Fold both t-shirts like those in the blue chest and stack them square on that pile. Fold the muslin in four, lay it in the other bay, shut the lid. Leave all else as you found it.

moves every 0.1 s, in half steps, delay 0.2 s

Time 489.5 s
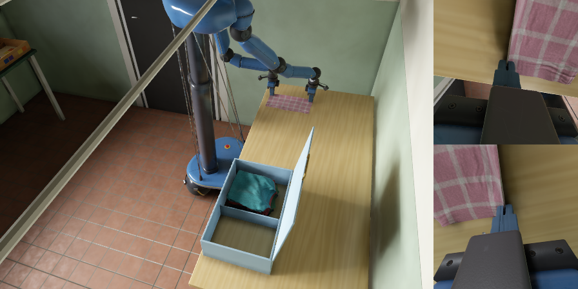C545 R639868711503600507537492593002e572773678 L576868736503600507463508407002e498793753

R505498509504500499506 L505498509504500499511
R503498510505500496500 L505498509504500499500
R503498510505500496515 L505498509504500499506
R503498510504500499500 L503498510504500499500
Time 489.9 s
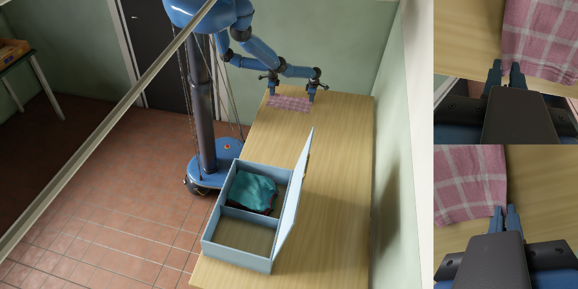C545 R640867712504599510537490592016e573772678 L576868738504599510463510408017e498793753

R503498510504500499500 L503498510503500497500
L502498506503500497500
R500496500500500500507 L501494502502502499508
R496470493498504501500 L503470503499506502500
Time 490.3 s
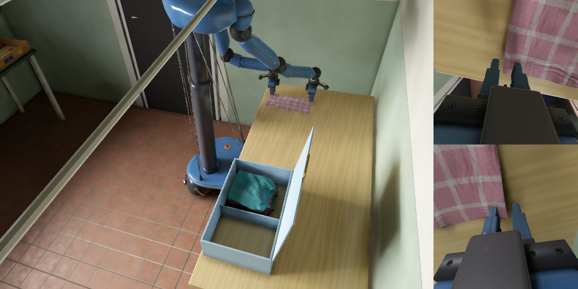C545 R640867714505599513537486592023e572772678 L577867740505599513463514408023e498793753

R492446486495512504504 L506444505495510504503
R484448480495518504500 L506448507494516502500
R481462477497522503500 L509464508496522501500
R474474470497526503500 L515474510497528503500
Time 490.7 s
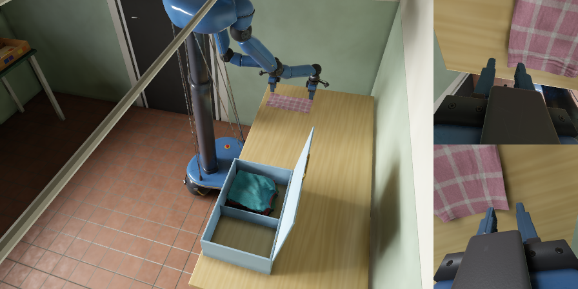C545 R639859712505599510542489590034e568776676 L578859741505599510458511410034e498793753

R471478465497530503503 L522476510497530503503
R465482458497534503500 L524480510499532502500
R462482455497534503500 L526482509499534502500
R457484454497534503500 L527484507497534503500
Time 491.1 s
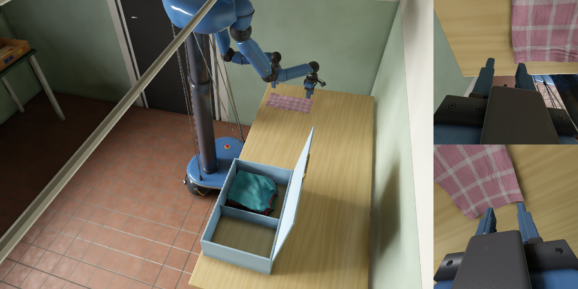C545 R633854706505600507560491579037e559783672 L582854743505600507439508421037e500793754

R454486457497536503504 L528486504497534503504
R455492461497536503500 L530488502499536502500
R457494467497536503500 L529492500499538502500
R460498476497538503500 L527498494499538502500
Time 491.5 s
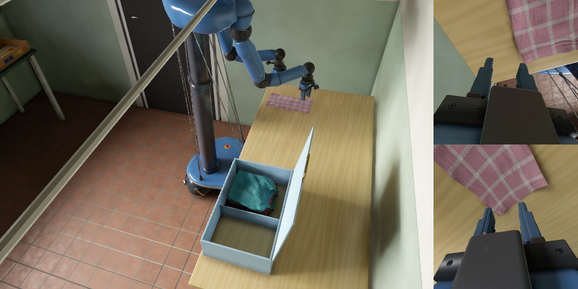C545 R622850695504600503582495557041e545790665 L589850744504600503418505443041e507791753

R464500484499538502504 L526498490499536502504
R466500489501536502500 L525498486499536502500
R464500492501536504500 L525500484500538500500
R465500494499536504500 L527500484500538500500
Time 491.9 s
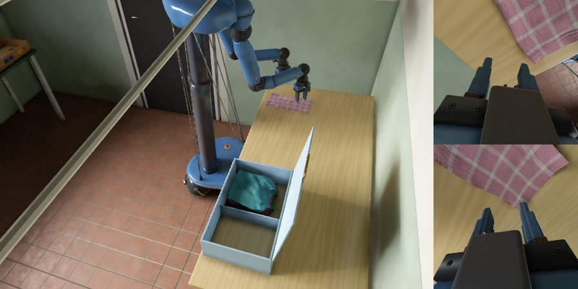C545 R615850691504600501594496535045e539792662 L594850743502600502406503465045e513790753

R465502494499536502503 L526500482501536502503
R465502496500536500500 L525502480501534502500
R465504500501534502500 L523504479498532501500
R467504501501532502500 L522502477498532501500
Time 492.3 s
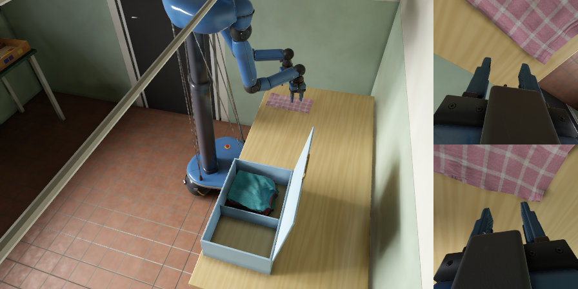C545 R606850689502600500600498504048e531793660 L601850738501600501400501496048e521786750

R470504503501532502500 L522502475500532500500
R470506503501530502500 L520504475501530502500
R473504506501528502503 L520506475501528502504
R474506505501526502500 L519506473500526500500
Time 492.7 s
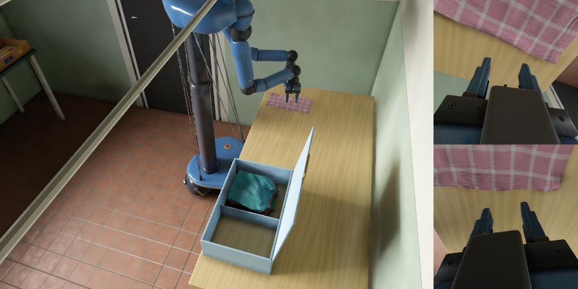C545 R600851690501600500598499482048e527794658 L605851733501600500402501518048e525784749

R477506507500522500500 L514506477500522500500
R487504504500512500500 L509502487500512500500
L503498495500504500500
hold
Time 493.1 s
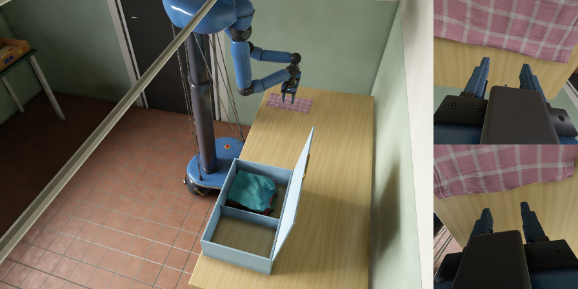C545 R595852691501600500594500465050e523794657 L609852728500600501406500535052e531780746

hold
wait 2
R498518509506502498500 L497520497500500500497
R499538517513502496497 L496542495500502500500
R501546518515502494500 L496548493
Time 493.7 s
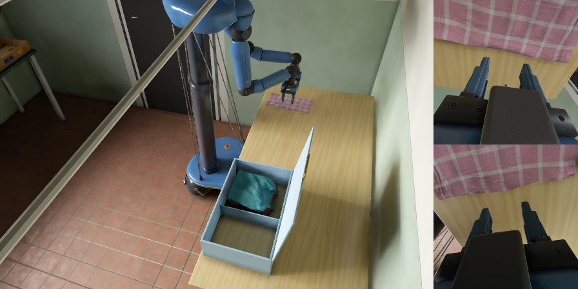C545 R595852691500600500593500464051e522794657 L609852728500600501407500536052e532780745

R503546518515502494500 L496546493500502500500
R502546514511502495500 L496546493
R503542510 L498544494
R502526506502500499500 L499526498
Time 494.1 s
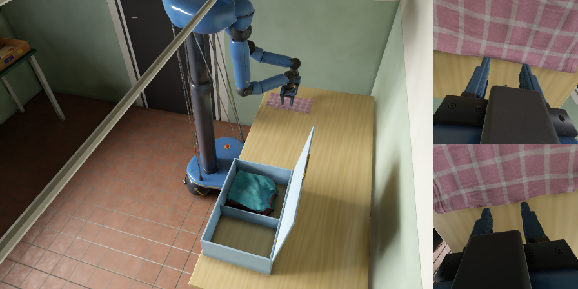C545 R595862695504599510593500463048e521794656 L608862726500600501407499537049e534778744

L500508500
hold
hold
hold
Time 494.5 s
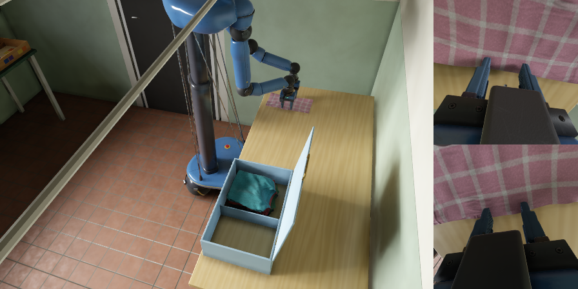C545 R596868697505599513593500462048e521794656 L607868726499600501407499538049e537776743

hold
R501506502506496498500 L500506500
R502510506509492495500 L500512500
R501512504507494496500 L500512500
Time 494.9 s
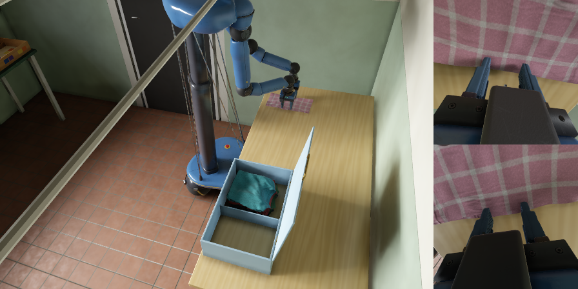C545 R595868697505599513593500462048e521794656 L607868726500600501407499537049e537776743

R501510502 L500510500
R500506500
L498504501
R500500500500498500494 L498504501500500500493
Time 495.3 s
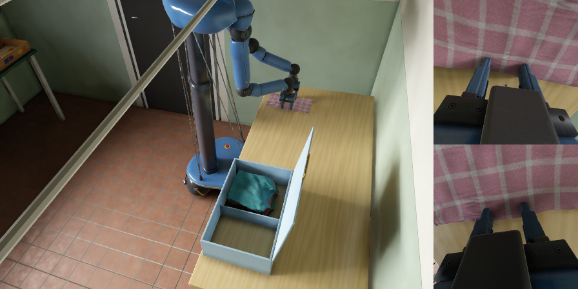C545 R596870697507598518594500466048e520794656 L608871726500600501407500537049e539774743

hold
hold
L498504501500500500504
hold
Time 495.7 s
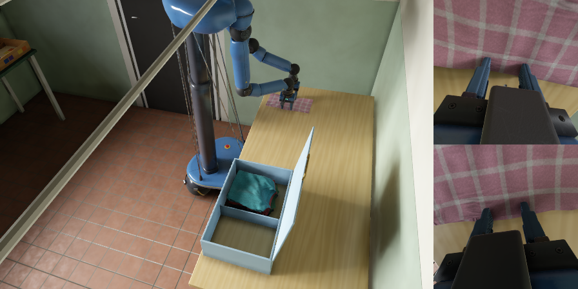C545 R596870697507598518594500467045e520794656 L608871726500600500407500537049e539774743

hold
R500502500500500500495 L498504501500500500495
hold
hold
